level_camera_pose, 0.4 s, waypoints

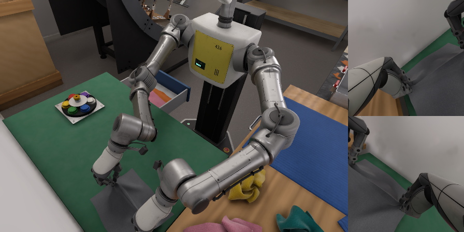R -188 717 352, -1 100 -1, -67 -2 -74, 0, tips 16 35 134, 25 48 134, 6 49 134, -11 47 60. L -48 718 213, -1 100 -1, 73 1 69, 0, tips 17 -39 135, 26 -53 135, 7 -53 135, -11 -46 60. Base. Camera 1593, 4 71 70, 100 -6 0
R453679338499600499433498426000t500500500i500500500m500500500r500500500 L488680303499600499573501569000t500500500i500500500m500500500r500500500 B500500500

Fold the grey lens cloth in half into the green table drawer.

R453675338499600499433499426000t501513496i498496498m500495498 L488676303t502482494i497508497m499506497r500501501
